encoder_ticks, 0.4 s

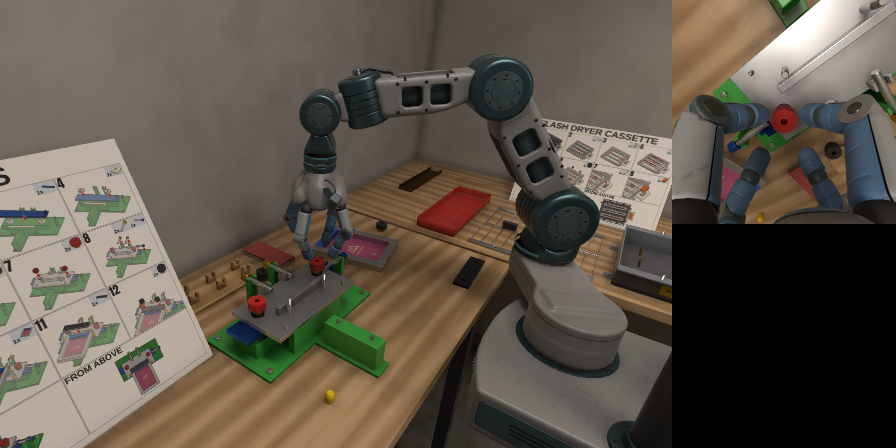R joints 59 -92 28 80 1 72 24, 516 89 139, 0 -1 -100, 99 13 0, 48, tips 0 -33 158, 33 0 158, 0 34 158, -34 0 157. Torso joints 583. Base. Camera 78 683 551, 50 -75 -44, -82 -57 5
2724,1005,2371,2960,2056,2863,2322,48,0,-33,158,33,0,158,0,34,158,-34,0,157,583,0,0,2048

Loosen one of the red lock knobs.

2732,996,2391,2985,2055,2820,2324,48,0,-33,157,33,0,158,0,34,158,-33,0,158,583,0,0,2048
